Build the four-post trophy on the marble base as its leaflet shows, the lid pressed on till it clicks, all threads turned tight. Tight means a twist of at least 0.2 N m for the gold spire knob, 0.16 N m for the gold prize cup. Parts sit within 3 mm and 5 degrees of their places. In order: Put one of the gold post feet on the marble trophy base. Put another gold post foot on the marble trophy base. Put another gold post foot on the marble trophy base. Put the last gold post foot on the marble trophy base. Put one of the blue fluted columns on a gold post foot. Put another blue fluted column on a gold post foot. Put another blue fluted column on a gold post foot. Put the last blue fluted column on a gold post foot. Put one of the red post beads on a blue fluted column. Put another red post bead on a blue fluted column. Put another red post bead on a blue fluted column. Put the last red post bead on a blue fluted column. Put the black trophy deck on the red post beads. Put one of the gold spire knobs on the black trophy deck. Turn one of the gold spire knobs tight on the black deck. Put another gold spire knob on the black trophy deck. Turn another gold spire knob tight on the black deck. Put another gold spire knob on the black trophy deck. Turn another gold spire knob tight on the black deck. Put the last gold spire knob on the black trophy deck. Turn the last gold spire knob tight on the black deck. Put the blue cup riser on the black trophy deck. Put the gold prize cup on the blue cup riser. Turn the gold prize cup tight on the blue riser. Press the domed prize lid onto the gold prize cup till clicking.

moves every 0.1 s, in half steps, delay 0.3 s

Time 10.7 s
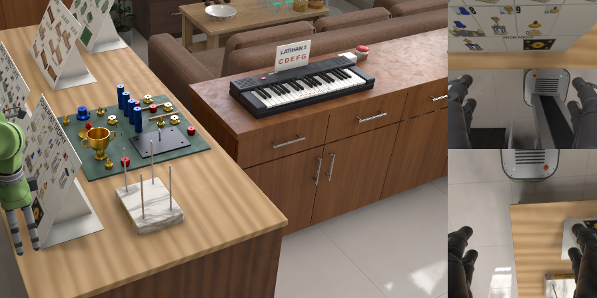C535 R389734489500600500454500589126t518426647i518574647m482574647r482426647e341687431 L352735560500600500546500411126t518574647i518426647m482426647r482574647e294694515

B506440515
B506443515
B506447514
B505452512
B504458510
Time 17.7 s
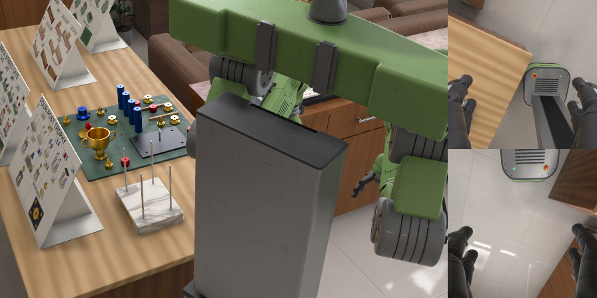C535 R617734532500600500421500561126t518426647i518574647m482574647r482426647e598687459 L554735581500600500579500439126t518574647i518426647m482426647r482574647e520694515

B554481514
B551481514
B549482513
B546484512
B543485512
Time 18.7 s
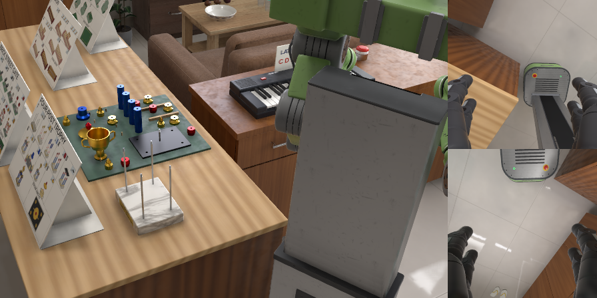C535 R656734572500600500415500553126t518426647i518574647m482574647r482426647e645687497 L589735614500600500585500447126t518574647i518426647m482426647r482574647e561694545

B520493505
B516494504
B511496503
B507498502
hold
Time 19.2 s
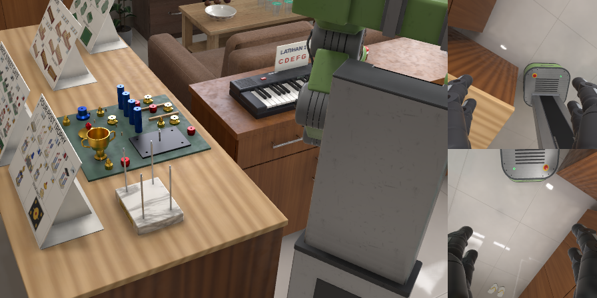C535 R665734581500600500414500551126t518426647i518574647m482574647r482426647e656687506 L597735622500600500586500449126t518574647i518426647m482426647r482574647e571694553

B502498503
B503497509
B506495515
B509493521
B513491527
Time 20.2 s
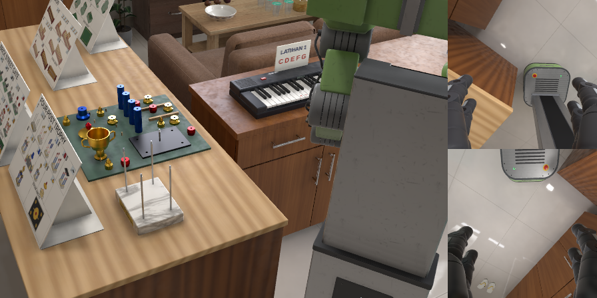C535 R665734594500600500408500539126t518426647i518574647m482574647r482426647e666687519 L592735626500600500592500461126t518574647i518426647m482426647r482574647e576694554

B526481559
B528480563
B530479567
B532478571
B534477574
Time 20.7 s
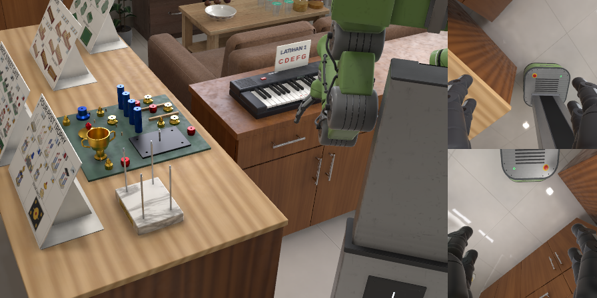C535 R660734613500600500402500519126t518426647i518574647m482574647r482426647e677687539 L582735628500600500598500481126t518574647i518426647m482426647r482574647e581694554

B535477576
B535476579
B536475581
B537475583
B538475583
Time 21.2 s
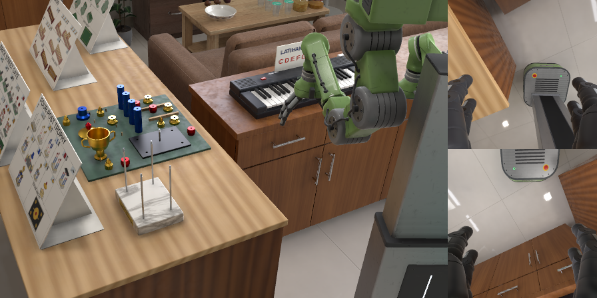C535 R648734636500600500400500490126t518426647i518574647m482574647r482426647e685687570 L569735628500600500600500510126t518574647i518426647m482426647r482574647e589694557

B538474584
B538474584
B538475584
B538475583
B537475581
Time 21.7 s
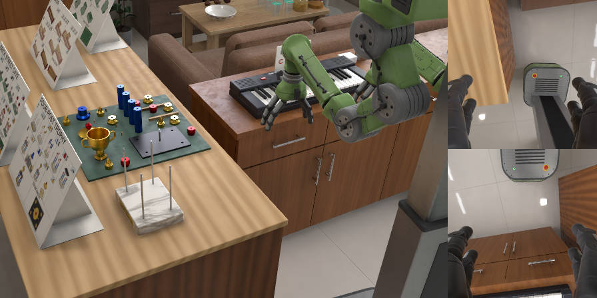C535 R627734656500600500409500459126t518426647i518574647m482574647r482426647e683687605 L554735624500600500591500541126t518574647i518426647m482426647r482574647e596694563

B536475579
B535476577
B533477575
B532478572
B531479569
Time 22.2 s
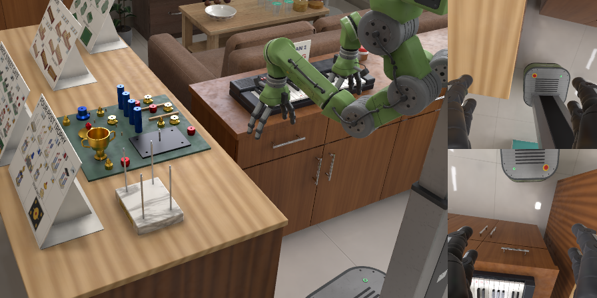C535 R602734669500600500426500433126t518426647i518574647m482574647r482426647e670687637 L542735616500600500574500567126t518574647i518426647m482426647r482574647e600694570

B529480564
B526481560
B524483556
B523484551
B521485545
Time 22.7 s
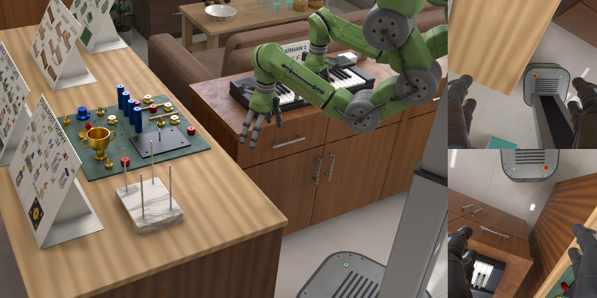C535 R578734673500600500445500416126t518426647i518574647m482574647r482426647e653687660 L534735606500600500555500584126t518574647i518426647m482426647r482574647e602694577

B518487540
B515489535
B512491529
B510493523
B507494516
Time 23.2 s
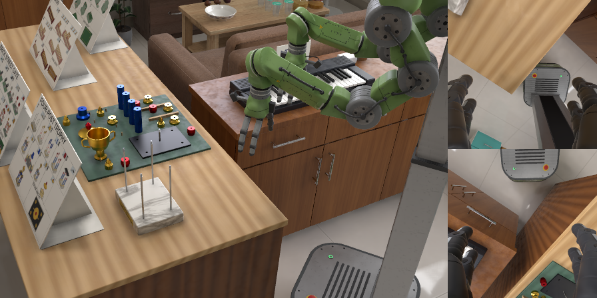C535 R563734672500600500460500408126t518426647i518574647m482574647r482426647e638687672 L531735599500600500540500592126t518574647i518426647m482426647r482574647e603694582

B504496510
hold
hold
hold
hold
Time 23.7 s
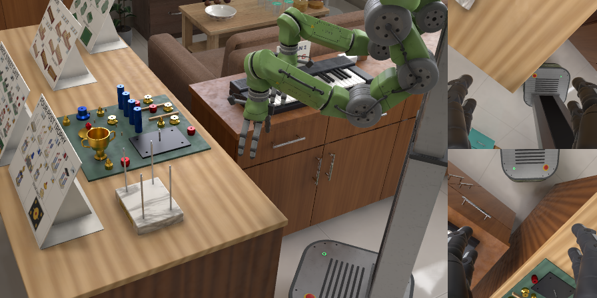C535 R558734671500600500465500406126t518426647i518574647m482574647r482426647e634687675 L530735597500600500535500594126t518574647i518426647m482426647r482574647e603694583

hold
hold
hold
hold
hold
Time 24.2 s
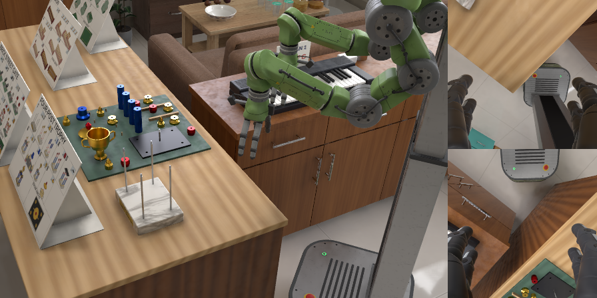C535 R558734671500600500465500406126t518426647i518574647m482574647r482426647e633687675 L530735596500600500535500594126t518574647i518426647m482426647r482574647e603694583

hold
B501499504
B502497511
B504495519
B506492526
B508490534
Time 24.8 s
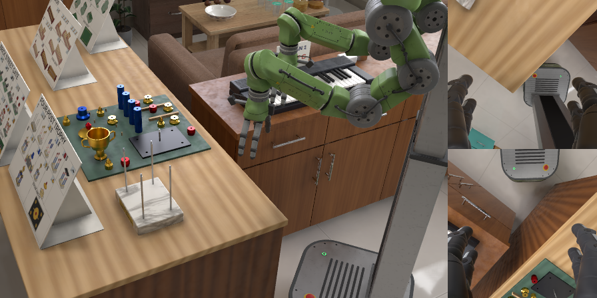C535 R558734671500600500466500406126t518426647i518574647m482574647r482426647e633687675 L530735596500600500534500594126t518574647i518426647m482426647r482574647e603694583

B509488542
B511486549
B513484555
B514483561
B515482566
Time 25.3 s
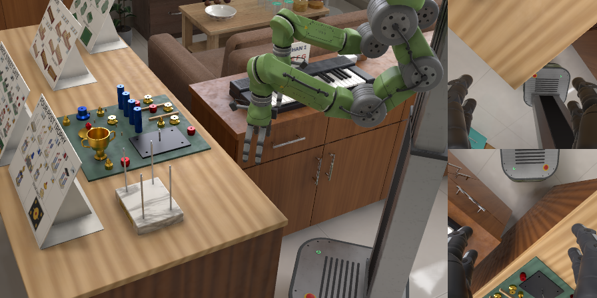C535 R550734666500600500478500402126t518426647i518574647m482574647r482426647e623687681 L532735588500600500522500598126t518574647i518426647m482426647r482574647e606694585

B516481571
B517479574
B518478577
B519478580
B519478581
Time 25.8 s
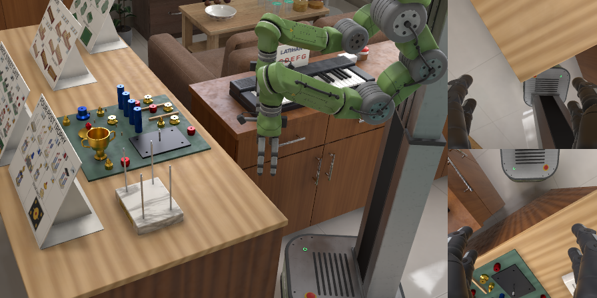C535 R537734654500600500503500400126t518426647i518574647m482574647r482426647e603687686 L539735574500600500497500600126t518574647i518426647m482426647r482574647e612694590

B519478582
B519478582
B519478581
B518478578
B518479576
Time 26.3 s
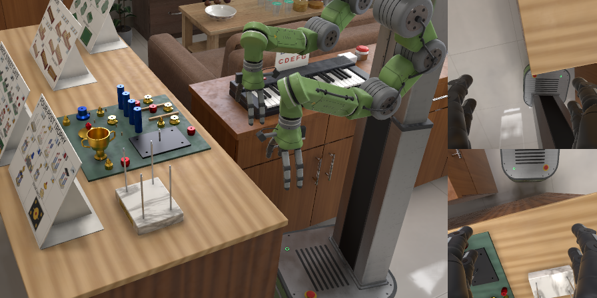C535 R526734635500600500533500406126t518426647i518574647m482574647r482426647e579687685 L552735560500600500467500594126t518574647i518426647m482426647r482574647e617694597

B517480573
B516481568
B514482563
B513484558
B512486552
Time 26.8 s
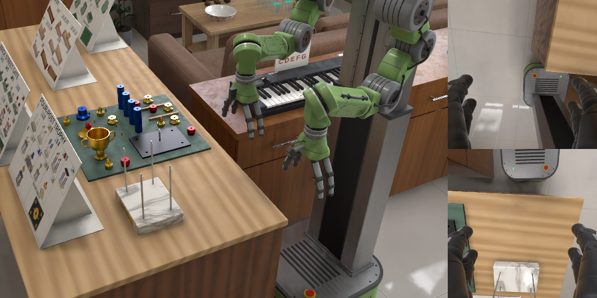C535 R521734615500600500559500419126t518426647i518574647m482574647r482426647e557687678 L568735550500600500441500581126t518574647i518426647m482426647r482574647e619694604

B510487545
B508489538
B507491531
B505494523
B503496514
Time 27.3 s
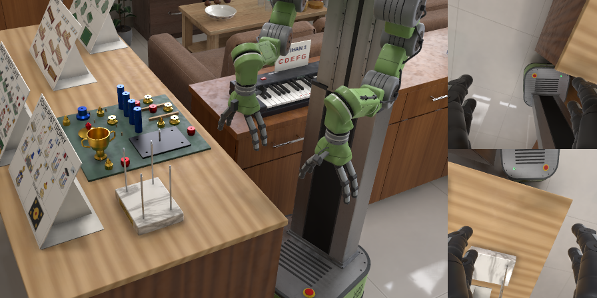C535 R521734600500600500574500433126t518426647i518574647m482574647r482426647e545687671 L580735546500600500426500567126t518574647i518426647m482426647r482574647e619694609

B502498506
hold
hold
hold
R500504502 L500502502
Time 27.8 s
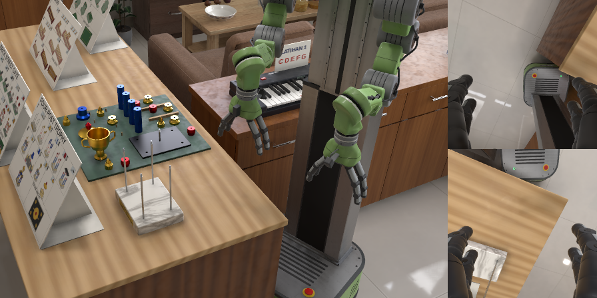C535 R521734595500600500578500438126t518426647i518574647m482574647r482426647e541687668 L584735545500600500422500562126t518574647i518426647m482426647r482574647e619694610

R500512502e500514500 L500512502e500514500
R500522502e500524500 L501524502e500526500
R501532502e500534500 L501532502e500534500
R501542502e500540500 L500540502e500540500
R502550500e500546500 L500550502e500546500
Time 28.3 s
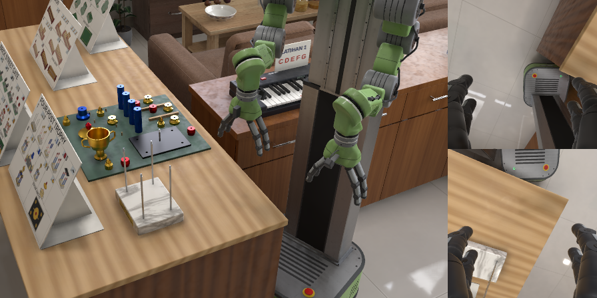C535 R521736595500600500578500438126t518426647i518574647m482574647r482426647e541689668 L584737545500600500422500562126t518574647i518426647m482426647r482574647e619697610

R501550502e500548500 L502550500e500548500
R501544502e500546500 L502544500e500546500
R501544502e500544500 L501542502e500544500
R501542502e500544500 L501542502e500544500
R501542502e500544500 L501542502e500544500
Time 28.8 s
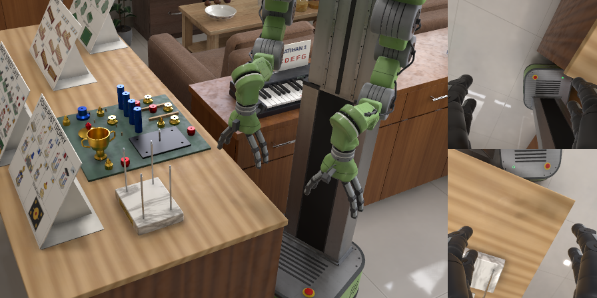C535 R521749595500600500578500438126t518426647i518574647m482574647r482426647e541702668 L584750545500600500422500562126t518574647i518426647m482426647r482574647e619709610

R500542502e500544500 L500542502e500542500
R500542502e500542500 L500542502e500542500
R501540502e500542500 L501542502e500542500
R501540502e500542500 L501540502e500542500
R501540502e500542500 L501538502e500542500
